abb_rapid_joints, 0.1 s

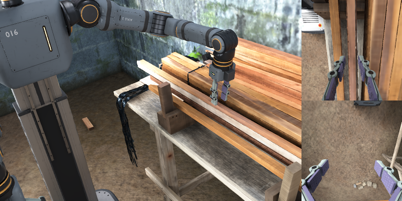R joints 55 0 59 0 -115 0, 641 -216 265, 0 0 -100, 0 100 0, 106. L joints 3 67 87 66 -101 -3, 391 533 188, -17 0 -99, 0 100 0, 32. Torso joints 760. Camera 1232 -156 836, -78 38 -50, 51 85 -14
T_ROB_R: MoveAbsJ [55.5,0.1,59.2,0.0,-114.6,-0.1], vmax, fine, tool0;
T_ROB_R: g_MoveTo 106.0;
T_ROB_L: MoveAbsJ [2.7,67.0,87.4,66.4,-101.3,-2.5], vmax, fine, tool0;
T_ROB_L: g_MoveTo 32.4;
Set_torso [759.6];

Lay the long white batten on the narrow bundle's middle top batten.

T_ROB_L: MoveAbsJ [3.1,63.3,85.6,62.3,-100.7,-4.0], vmax, fine, tool0;
